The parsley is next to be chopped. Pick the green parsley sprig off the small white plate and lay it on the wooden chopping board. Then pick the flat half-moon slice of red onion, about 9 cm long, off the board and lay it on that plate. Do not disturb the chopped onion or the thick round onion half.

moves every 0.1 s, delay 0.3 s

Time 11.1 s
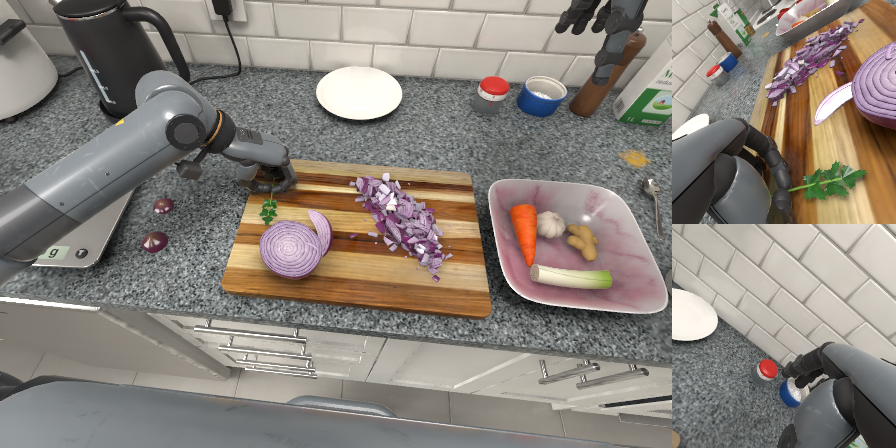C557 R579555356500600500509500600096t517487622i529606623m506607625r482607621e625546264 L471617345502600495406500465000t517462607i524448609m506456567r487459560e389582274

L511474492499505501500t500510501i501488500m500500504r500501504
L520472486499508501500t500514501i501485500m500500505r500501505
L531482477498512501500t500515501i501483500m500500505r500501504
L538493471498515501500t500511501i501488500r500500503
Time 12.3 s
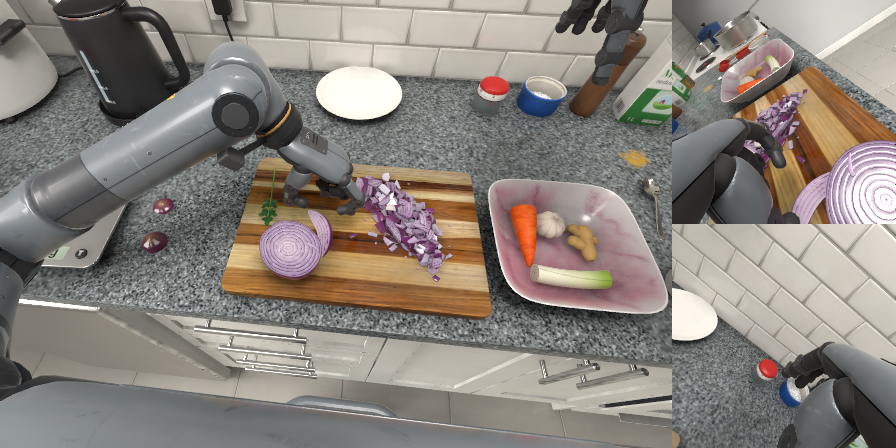C557 R579555355500600500509500600096t517487622i529606623m506607625r482607621e624546264 L495605327495599491400495503028t517484608i527423609m506456575r487459566e400582290

L499505499500499500500
L499511497
L499517497501499500500
L499521498501499499500
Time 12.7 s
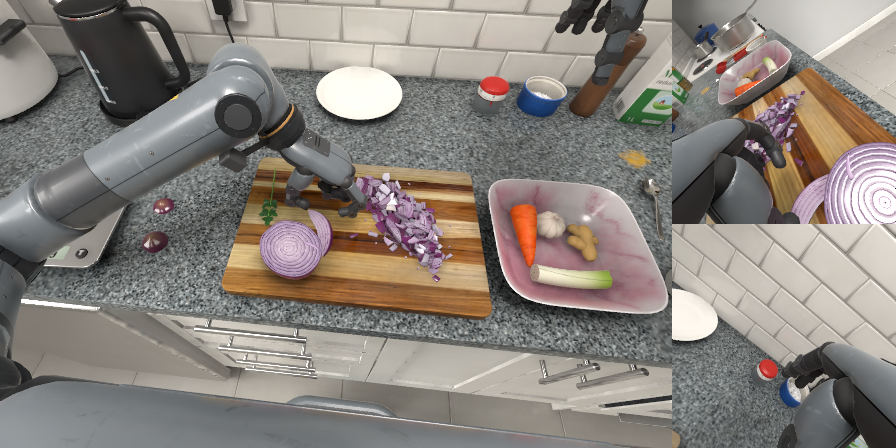C557 R579555356500600500509500600096t517487622i529606623m506607625r482607621e625546264 L495606327495599491400495504028t517484608i527423609m506456575r487459566e401582290

L500520500
L500516500
L500510500
L500505500
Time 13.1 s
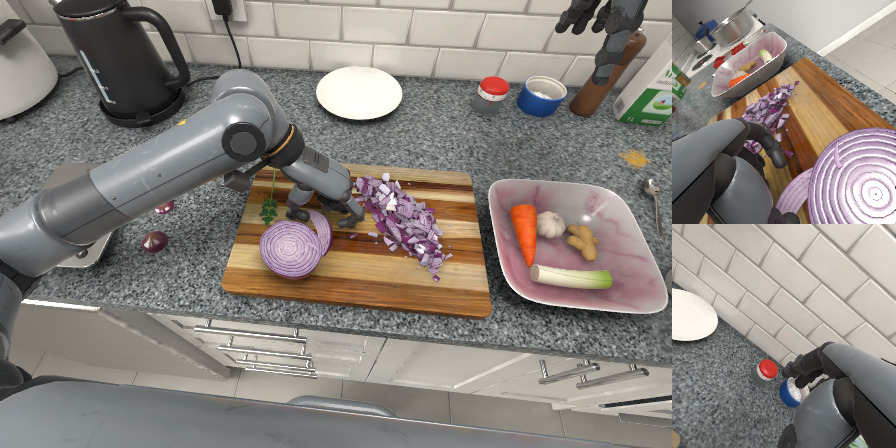C557 R579555356500600500509500600096t517487622i529606623m506607625r482607621e625546264 L495614326496600491400496502028t517484608i527423609m506456575r487459566e400585287

Li500499501
L499503500
Li500498502
hold
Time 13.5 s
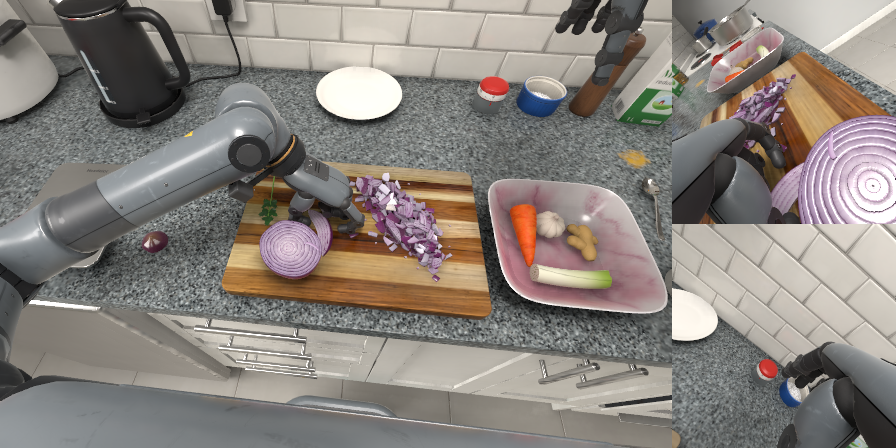C557 R579555356500600500509500600096t517487622i529606623m506607625r482607621e624546264 L495617326496600492400497502027t517484608i527424608m506456575r487459566e399586286

Lt500499500i500499502
Lt500495500i500504502
Li500504501
Lt500496500i500504501
